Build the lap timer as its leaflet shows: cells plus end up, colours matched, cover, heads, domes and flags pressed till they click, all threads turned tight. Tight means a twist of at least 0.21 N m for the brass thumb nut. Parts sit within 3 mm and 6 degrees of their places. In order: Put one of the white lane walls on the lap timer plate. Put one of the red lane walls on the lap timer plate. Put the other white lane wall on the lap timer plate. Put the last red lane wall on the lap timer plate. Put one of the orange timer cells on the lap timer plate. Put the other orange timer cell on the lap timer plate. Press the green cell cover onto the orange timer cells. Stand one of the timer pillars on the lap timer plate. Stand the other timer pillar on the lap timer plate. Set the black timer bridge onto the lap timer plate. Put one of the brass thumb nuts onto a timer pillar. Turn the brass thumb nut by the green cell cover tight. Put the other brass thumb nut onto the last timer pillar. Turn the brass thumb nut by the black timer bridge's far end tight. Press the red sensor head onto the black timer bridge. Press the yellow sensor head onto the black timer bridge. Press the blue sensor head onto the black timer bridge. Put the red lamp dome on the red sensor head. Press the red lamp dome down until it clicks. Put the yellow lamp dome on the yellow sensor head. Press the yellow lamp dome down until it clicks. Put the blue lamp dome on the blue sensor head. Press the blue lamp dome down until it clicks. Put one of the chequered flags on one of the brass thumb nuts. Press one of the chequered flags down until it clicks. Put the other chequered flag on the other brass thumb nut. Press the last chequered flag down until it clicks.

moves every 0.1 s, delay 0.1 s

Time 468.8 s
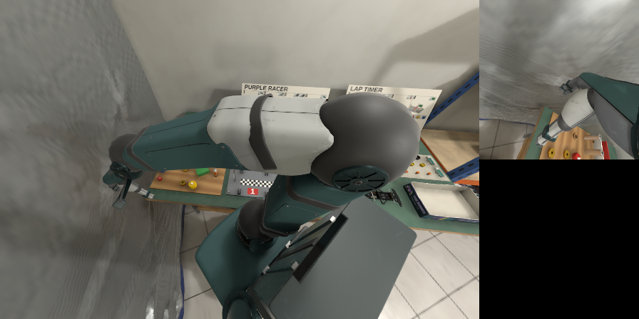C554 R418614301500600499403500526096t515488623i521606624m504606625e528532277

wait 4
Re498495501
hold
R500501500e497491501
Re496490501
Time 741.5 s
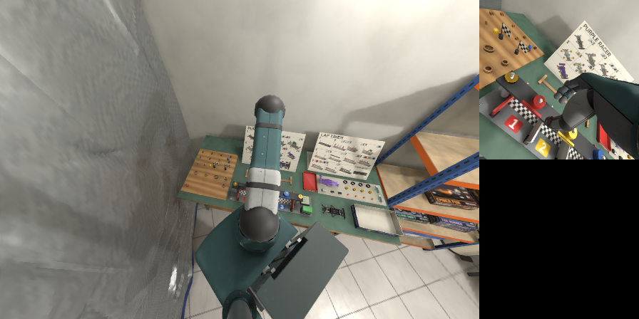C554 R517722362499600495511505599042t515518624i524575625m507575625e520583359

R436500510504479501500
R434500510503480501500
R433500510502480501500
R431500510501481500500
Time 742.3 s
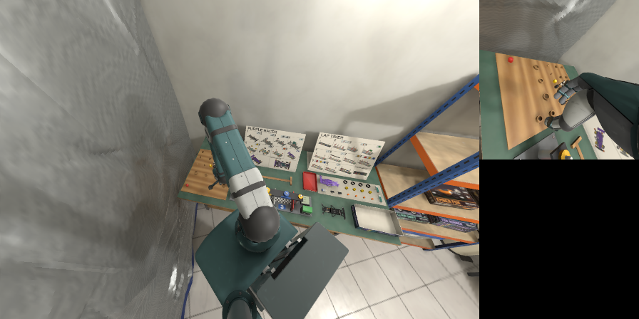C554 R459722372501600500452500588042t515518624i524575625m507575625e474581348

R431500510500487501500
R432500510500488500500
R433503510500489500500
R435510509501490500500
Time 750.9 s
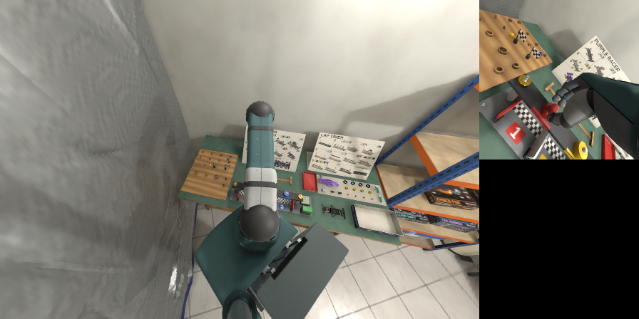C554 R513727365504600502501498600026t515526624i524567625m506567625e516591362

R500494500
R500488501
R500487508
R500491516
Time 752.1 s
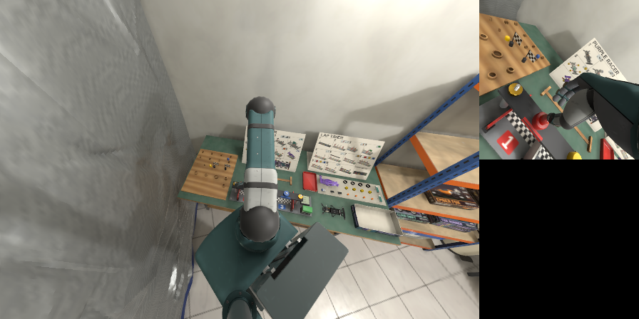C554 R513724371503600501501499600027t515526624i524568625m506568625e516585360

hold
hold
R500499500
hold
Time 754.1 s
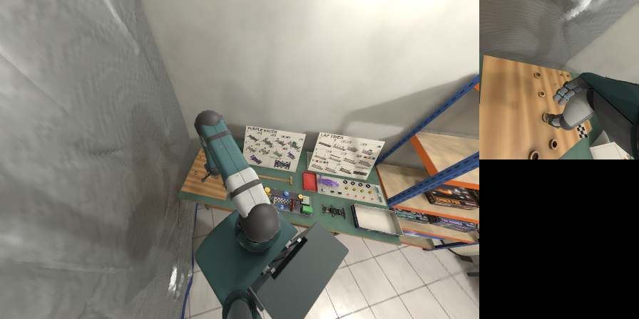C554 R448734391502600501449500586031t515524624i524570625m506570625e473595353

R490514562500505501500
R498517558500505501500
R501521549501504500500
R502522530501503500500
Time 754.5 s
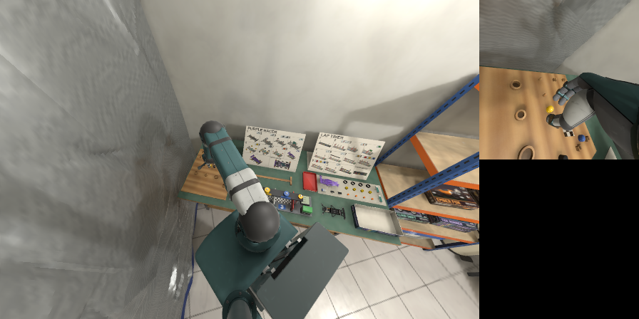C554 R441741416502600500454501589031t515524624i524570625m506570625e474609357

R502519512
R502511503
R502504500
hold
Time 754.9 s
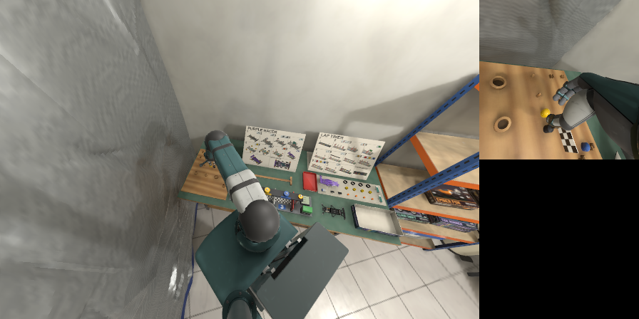C554 R441749424502600500456501590031t515524624i524570625m506570625e476621358

hold
hold
hold
R500504501
R501509501
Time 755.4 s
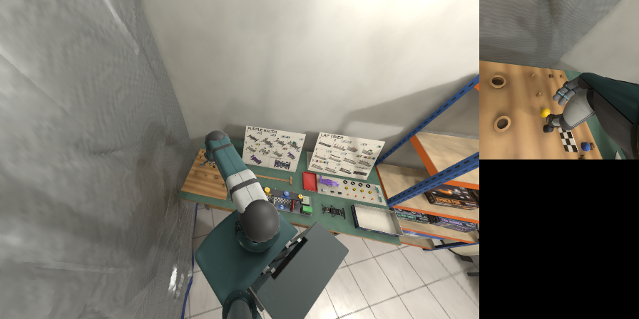C554 R442749424502600501456500590031t515524624i524570625m506570625e476621358

R501515501
R500518501
R500515500
R500510499
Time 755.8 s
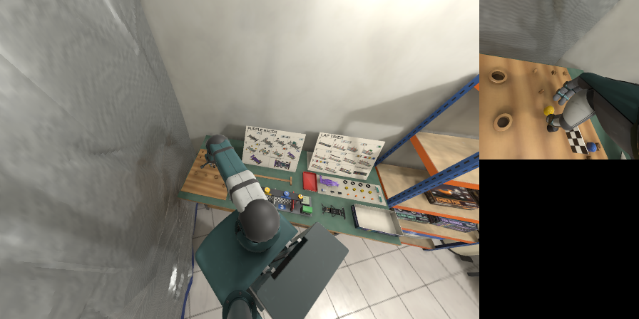C554 R442755424502600501456500590031t515524624i524570625m506570625e477627357

R500505499
hold
hold
Rt500504500i500495500m500496500
hold
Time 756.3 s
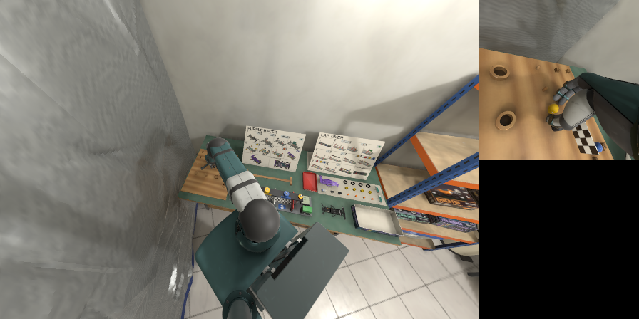C554 R442758424502600501456500590031t515524624i524570625m506570625e477630357

Rt500504500i500495500m500496500
Rt500503500i500495500m500496500
Rt500503500i500495500m500496500
Rt500503500i500495500m500496500
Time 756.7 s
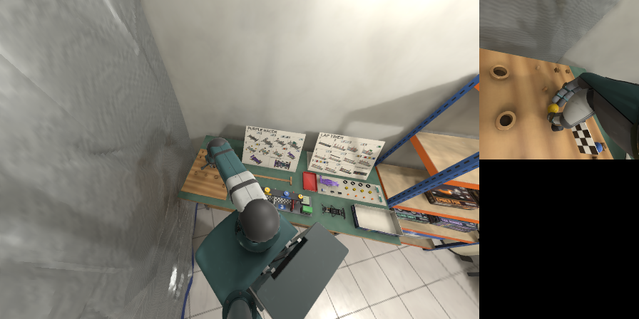C554 R442758424502600501456500590021t515528624i524563625m506565625e477630357

Rt500503500i500495500m500496500
Rt500499500i500499499m500496500
Ri500500499m500495500
Rm500495500
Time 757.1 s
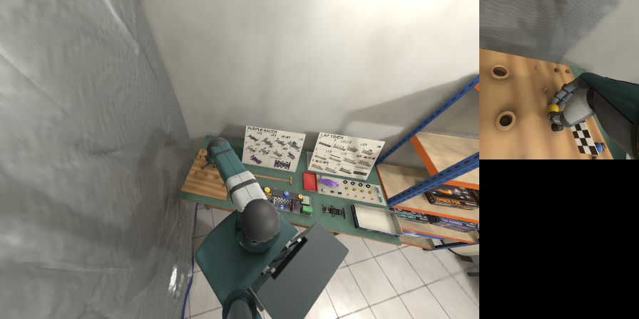C554 R442758424502600501456500590015t515529624i524559626m506560625e477630357

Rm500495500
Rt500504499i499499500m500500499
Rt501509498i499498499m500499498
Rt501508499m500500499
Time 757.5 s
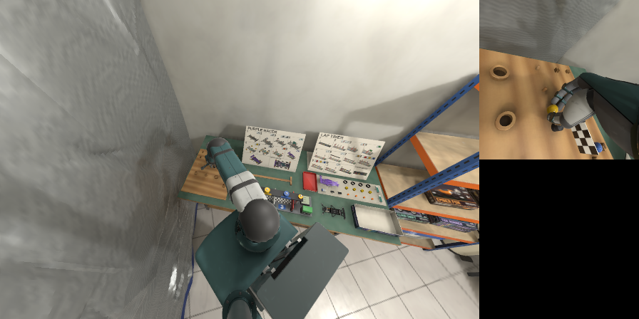C554 R442758424502600501456500590015t515528624i524560625m506556626e477630357

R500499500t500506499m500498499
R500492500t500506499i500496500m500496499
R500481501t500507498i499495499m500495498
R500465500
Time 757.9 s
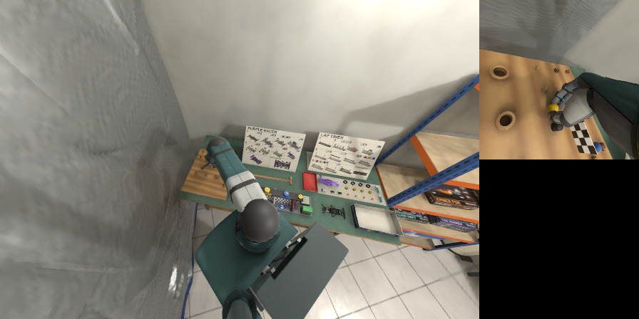C554 R442756424502600501456500590013t515531624i524560625m506558625e477629357

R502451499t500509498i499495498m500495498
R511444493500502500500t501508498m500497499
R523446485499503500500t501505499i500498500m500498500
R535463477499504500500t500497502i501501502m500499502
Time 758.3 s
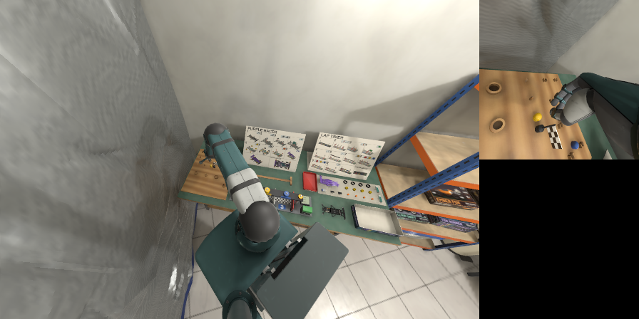C554 R444737423501600502457499590000t515539622i523555624m506553623e477608358

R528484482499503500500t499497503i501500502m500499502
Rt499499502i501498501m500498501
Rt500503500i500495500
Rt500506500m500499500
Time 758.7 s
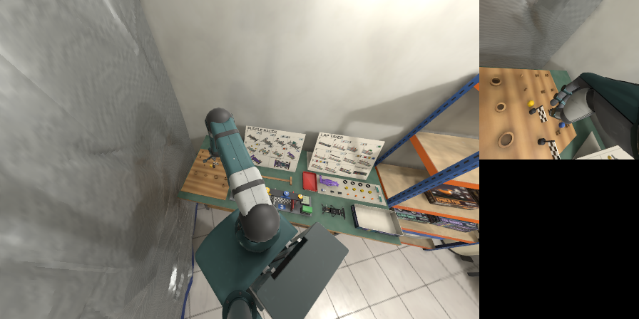C554 R453727417501600501461499592001t515537624i524555626m506551625e481594357

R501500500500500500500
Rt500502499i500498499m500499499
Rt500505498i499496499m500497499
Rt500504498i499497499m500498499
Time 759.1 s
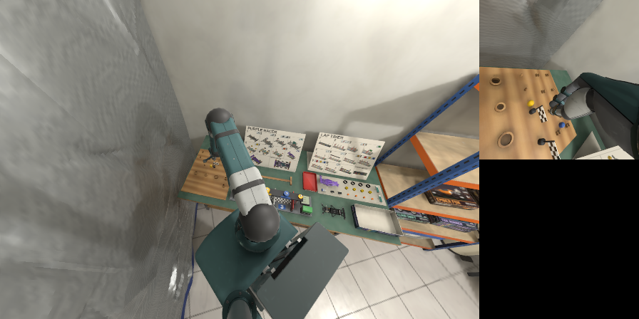C554 R454727417501600501461500592000t515541625i524551625m506551625e481594357

R496501502501499500500t500500499i500501500m500501500
R490502506502499501500t500492500i501511501m500510500
R482512511503498501500t500485500i502517501m501517500
R475524516504497502500t500485501i500517500m500517501
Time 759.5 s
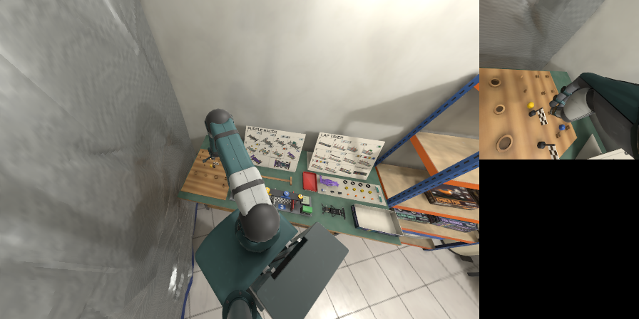C554 R452727418501600502460498592000t515539624i524553626m506553625e481596357

R479535513503498502500m500511500
R489543507502499501500
R496539502t500498500m500501500
R499526500
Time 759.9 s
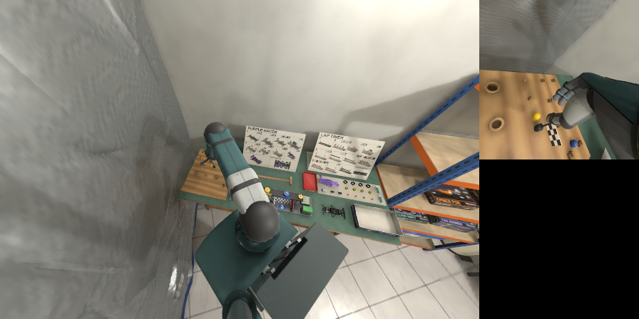C554 R444742423499600506457494590030t515525625i524570626m507570625e477613358

R500513500
R500505499
hold
hold
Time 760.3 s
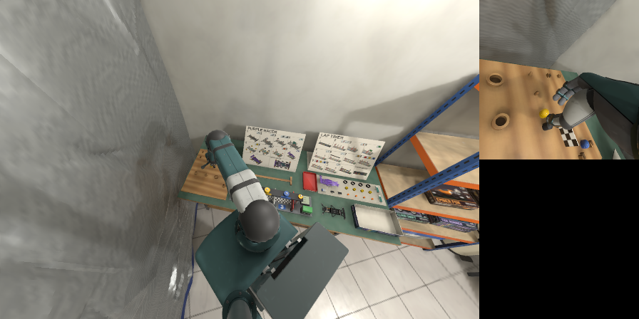C554 R443749423499600506457494590031t515524624i524570626m507570625e477621358

hold
R500504500
R499509500
R499515500
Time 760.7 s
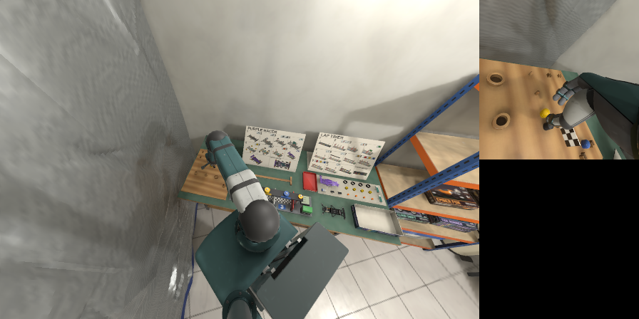C554 R443750424499600507457493590031t515524624i524570626m507570625e477621358

R500517499
R500515499
R500510500501499500500
hold
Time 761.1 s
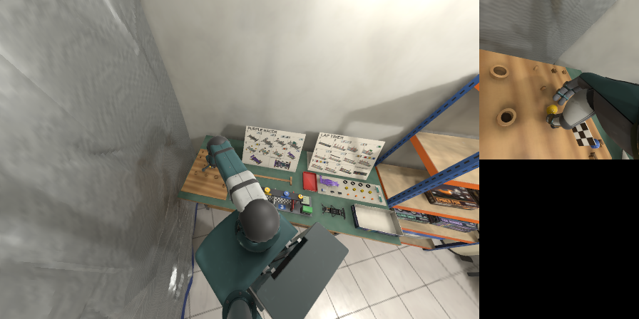C554 R443757423499600507457493590031t515524624i524570626m507570625e477628357

R500501500500500500500
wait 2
Rt500506500i500494500m500495500
hold
Rt500505500i500494500m500494500
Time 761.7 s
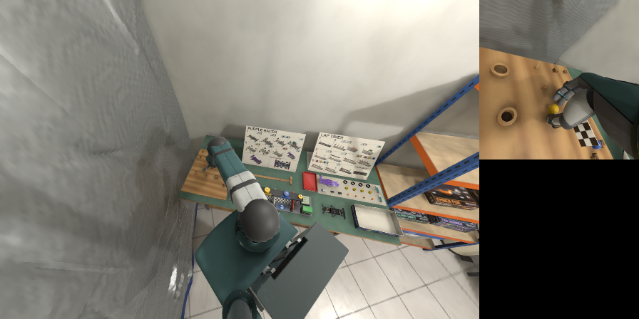C554 R443758423499600507456493590028t515525624i524569626m507569626e477630357

Rt500505500i500494500m500494500
Rt500504500i500494500m500494500
Rt500505500i500494500m500494500
Rt500502499i499498499m500499499
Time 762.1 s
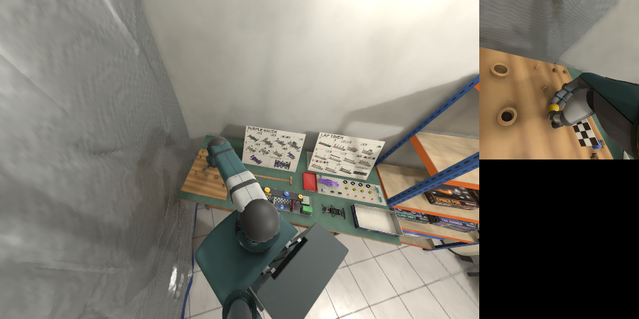C554 R443757423499600507456493590015t515531625i524561626m507561626e477630357

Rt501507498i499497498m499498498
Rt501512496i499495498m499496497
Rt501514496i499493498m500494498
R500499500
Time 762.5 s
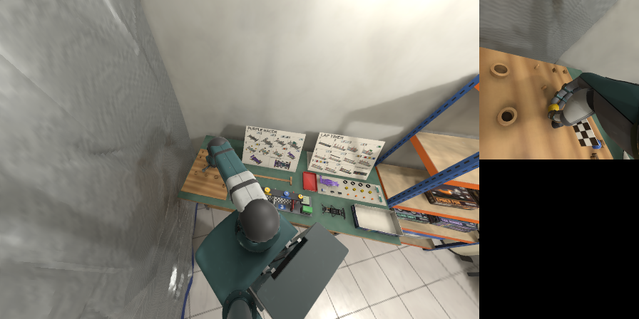C554 R443758423499600507456493590012t515532624i524560625m506560625e477630357

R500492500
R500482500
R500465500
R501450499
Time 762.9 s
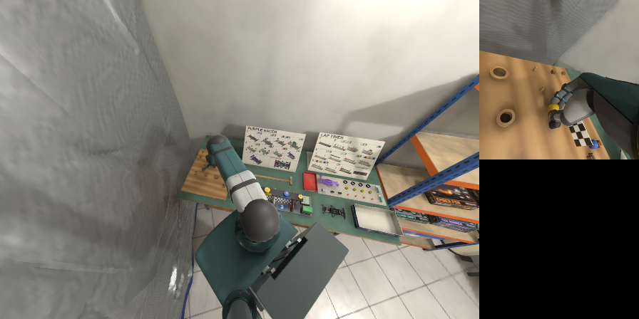C554 R443754423499600507456493590011t515533624i524560626m507560625e477625358

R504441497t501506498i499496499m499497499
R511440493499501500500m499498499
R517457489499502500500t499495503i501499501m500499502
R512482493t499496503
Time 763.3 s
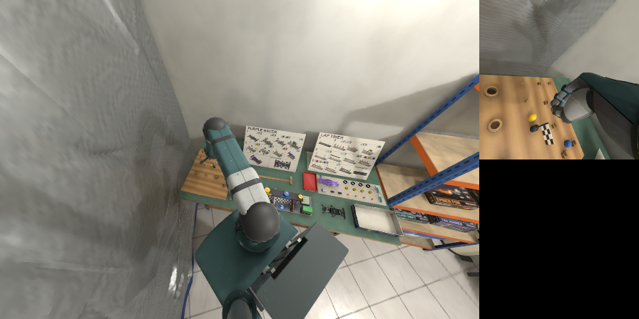C554 R445730422499600508457493590000t516544621i523553624m506554623e478601357

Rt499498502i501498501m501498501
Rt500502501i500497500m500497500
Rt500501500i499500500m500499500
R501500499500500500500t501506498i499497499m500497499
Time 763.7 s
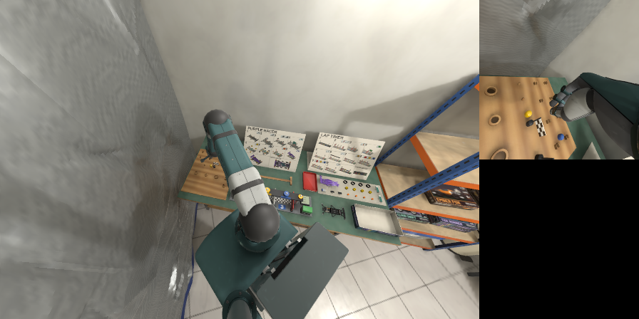C554 R448725420499600507458493591000t515541624i524551625m506552625e480595356

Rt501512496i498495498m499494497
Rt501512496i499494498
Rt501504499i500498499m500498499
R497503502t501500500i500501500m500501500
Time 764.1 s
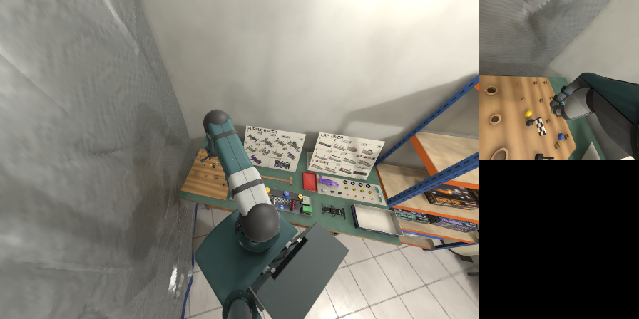C554 R448726420499600507458493591000t515544624i523551625m506550625e480595357

R493507505500499500500t500491501i501509501m501510501
R489518507t500483501i501515501m500517501
R487532508500499500500t500483500i500516500m500516500
R491541506500499500500
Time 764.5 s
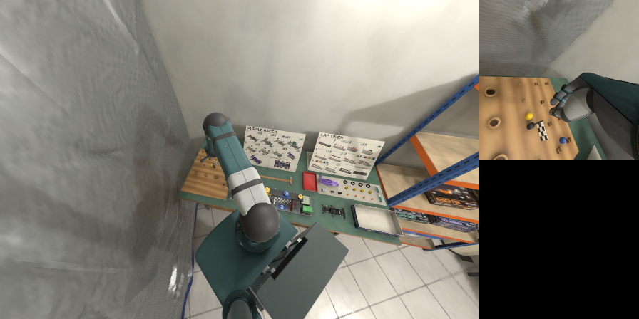C554 R446730422499600507457493590009t515535625i525559626m507560626e478600357

R496544503
R499535500
R500523499
R500512500
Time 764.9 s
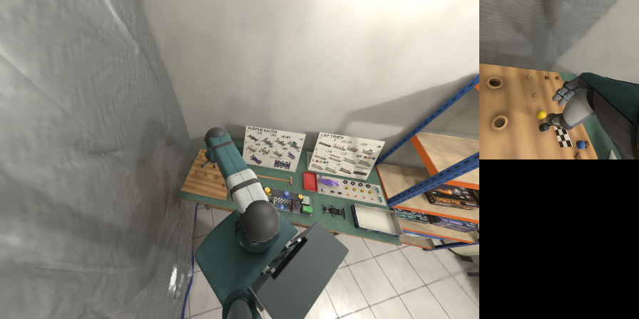C554 R443747423499600506457494590030t515525624i524570625m506569625e477618358

hold
hold
hold
hold
R500504500
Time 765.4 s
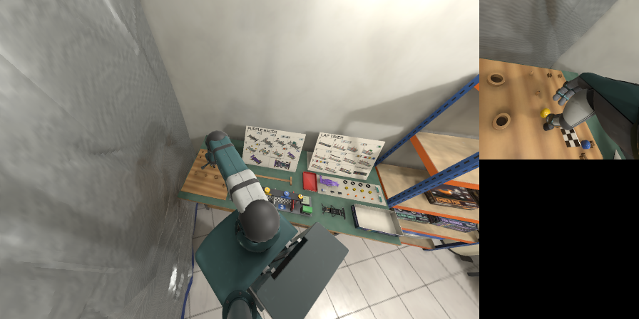C554 R443750423499600507457493590030t515524624i524570625m506570625e477621358

R500509500
R500514500
R500516501
R500515500
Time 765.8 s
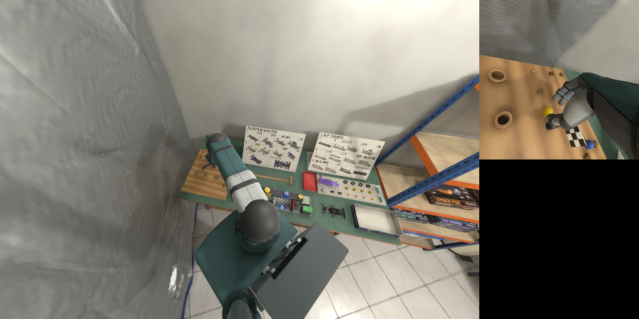C554 R443753424499600507457493590030t515524624i524570625m506570625e477625358

R500510499
hold
R500501500
hold
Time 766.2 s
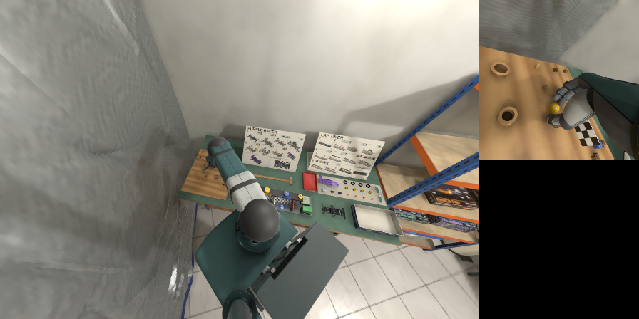C554 R443758423499600507457493590030t515524624i524570625m506570625e477630357

hold
Rt500504500i500495500m500496500
hold
Rt500504500i500495500m500495500
Rt500503500i500495500m500495500
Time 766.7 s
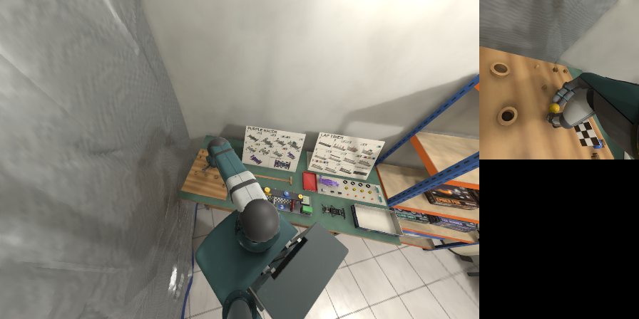C554 R443758423499600507457493590023t516527624i524565625m506566625e477630357

Rt500503500i500495500m500495500
Rt500503500i500495500m500495500
Rt499504500i500495500m500495500
Rt499499500i500499500m500495500
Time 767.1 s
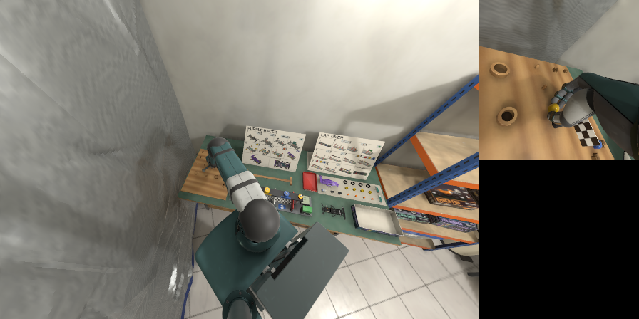C554 R443758423499600507457493590015t516530624i524560626m506560625e477630357

Rt499500500i499498500m500499500
Rt501506499i499496499m500499499
Rt501511497i499495498m500497498
hold
Rt501511497i499494498m500496498
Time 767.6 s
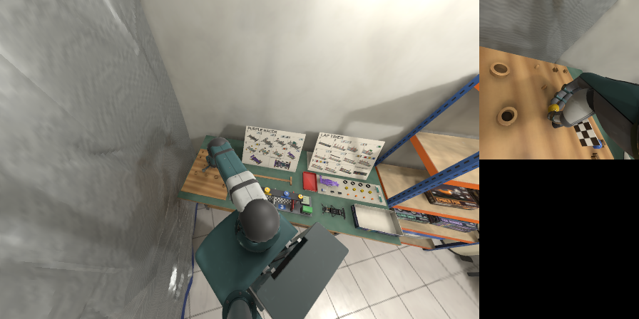C554 R443758423499600507457493590013t515530624i524558626m506558625e477630357

Rm500495498
hold
hold
R500493500
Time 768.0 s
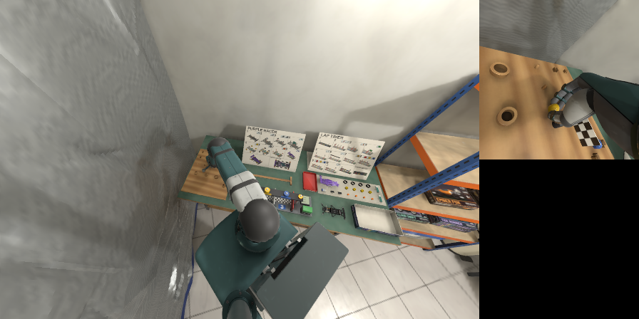C554 R443758423499600507457493590012t515531624i524559626m507558625e477630357

R500482500
R500467500
R501453499
R509446494500501500500t501512497i498493498
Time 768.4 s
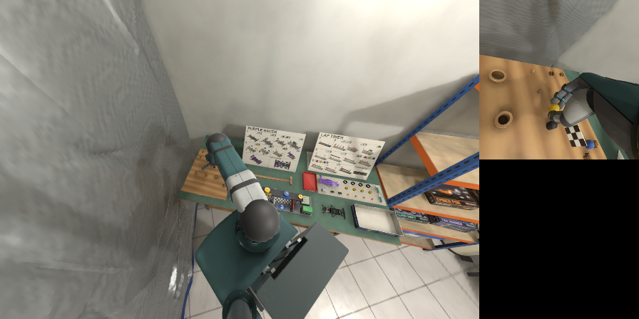C554 R443750423499600507457493590012t515531624i524558626m507558625e477622358

R519448488500502500500t501513497i498492498m499494498
R534463479499504500500
R546480470499506500500
R553491466499507500500t502513496
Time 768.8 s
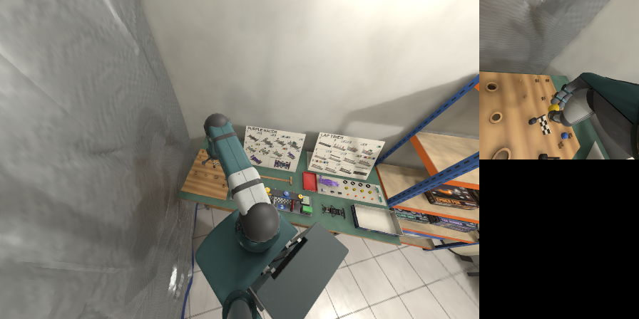C554 R451730418499600508460492591012t515531624i524558626m506558625e480598358

R555495466499508500500
R555496466499509500500
R555497466499510500500
R556497465499510499500
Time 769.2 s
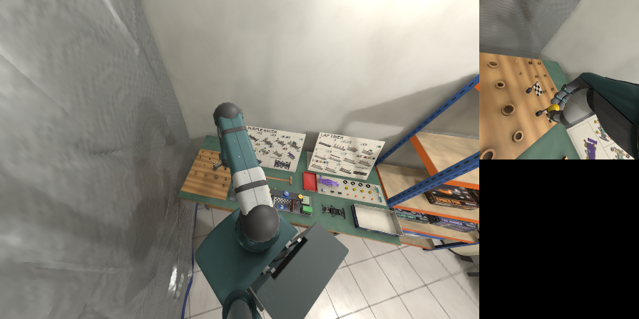C554 R474726403499600508471493596011t516532624i524559626m506558625e490589358

R555497466500511499500
R556497465500513500500
R556497465499514500500
R556497466499514499500
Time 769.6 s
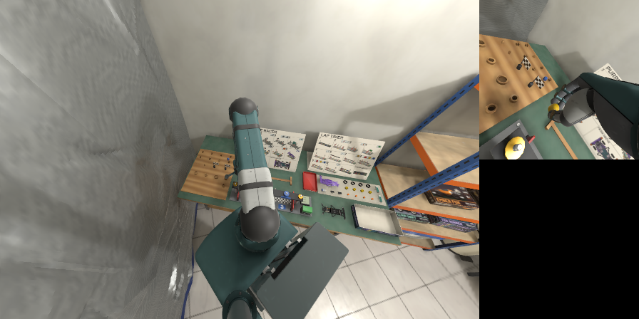C554 R497725388500600507488493599011t516532624i524559626m506558625e504586360

R556497466500515499500
R556497465500517500500
R556496466500518500500
R553497468499518500500
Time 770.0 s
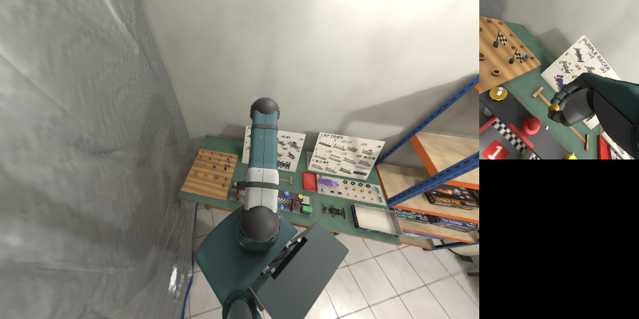C554 R521723373502600507512493599011t516532624i524559626m506558625e523586360

R547498471499517500500
R536498478500513499500
R523499486500508499500
R512500493
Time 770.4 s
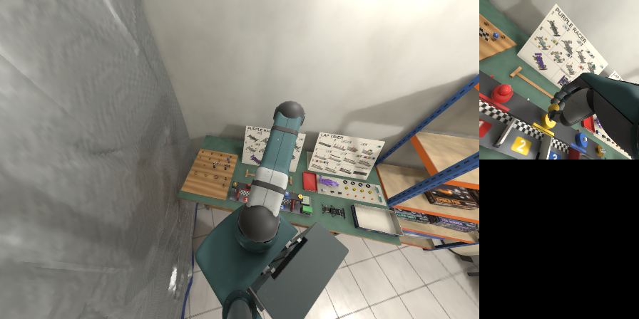C554 R539721361503600506535493594011t516532624i524559626m506558625e541587355

Rt500512496
hold
hold
hold
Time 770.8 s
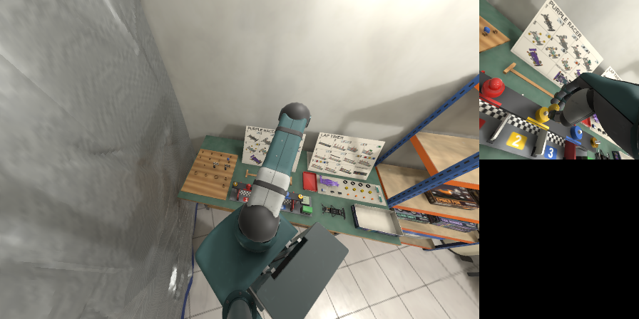C554 R542721359504600506538493592011t515532624i524558626m506558625e544587354

hold
hold
R500504500502502500500
R501508499504503501500
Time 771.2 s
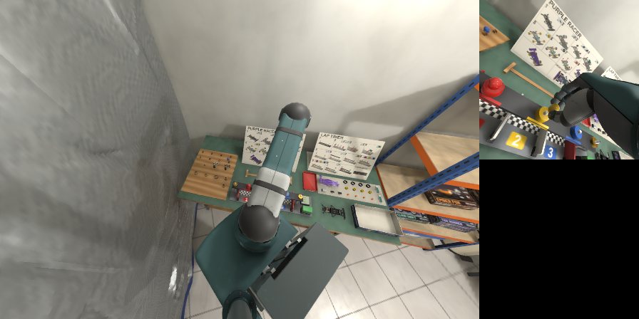C554 R543722359504600506538493592011t515531624i524558626m506558625e544587354

R501511499505503500500
R500512500504502500500
R500510500502502500500
R500507500501501500500
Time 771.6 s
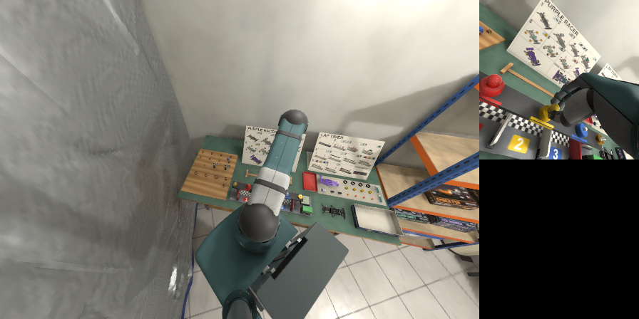C554 R543726359504599511542488590011t515531624i524558626m506558625e546595356

R500504499
hold
hold
hold
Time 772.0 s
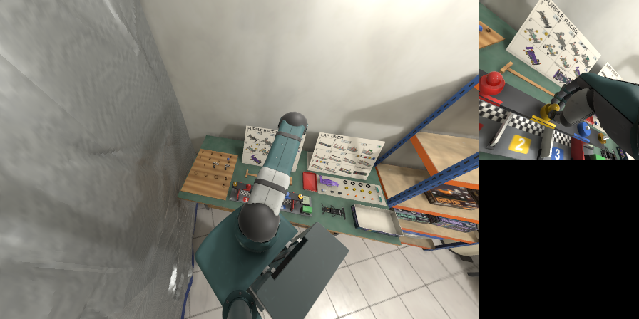C554 R543728359504599512542487590011t515532624i524558626m506558625e546598357

Rt501506499i499496499m500497499
Rt500499500i500499500m500499500
Rt500498500i500502500m500502500
Rt500496500i500504500m500504500
Rt500493500i500511499m500510499
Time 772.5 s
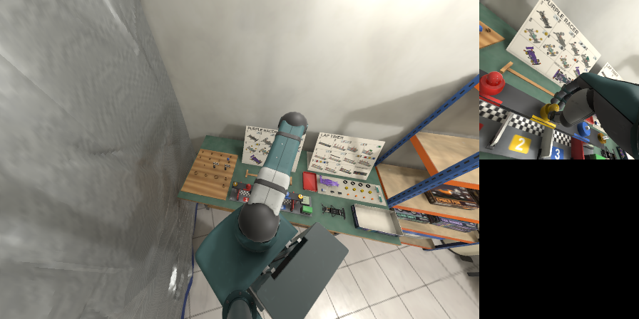C554 R543728359504599512542487590015t515530624i524560627m506559626e546598357

Rt500495500
Rt500499500i500505499m500505500
Ri499500500
R500496501i500498500
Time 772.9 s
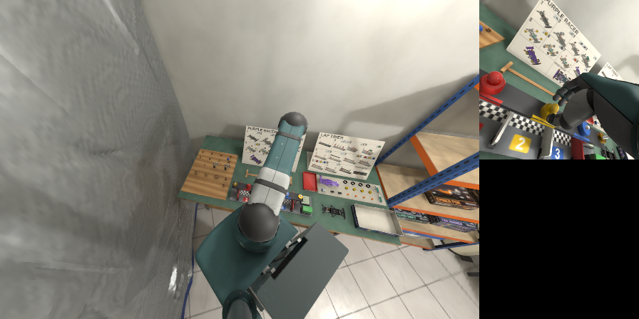C554 R543728359504599512542487590029t515524624i524570626m506568625e546598357

R500490501
R501486503
R504486510
R506492513
